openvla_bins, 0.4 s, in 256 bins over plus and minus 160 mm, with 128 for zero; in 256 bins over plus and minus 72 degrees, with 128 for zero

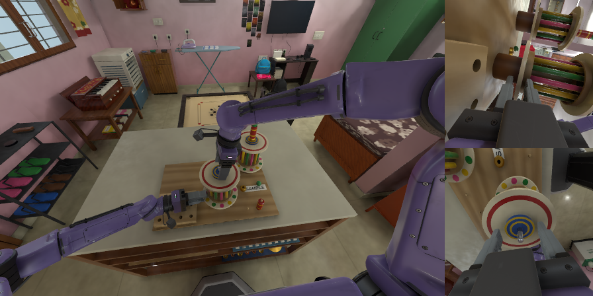R -6 70 524, -17 72 67, 14 69 -70, 69. L -81 203 623, 95 -11 31, 13 -73 -67, 24. Base. Camera 661, 0 -71 -70

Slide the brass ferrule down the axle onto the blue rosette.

178 110 141 128 137 148 188 128 128 128 128 128 128 64 128 128 128
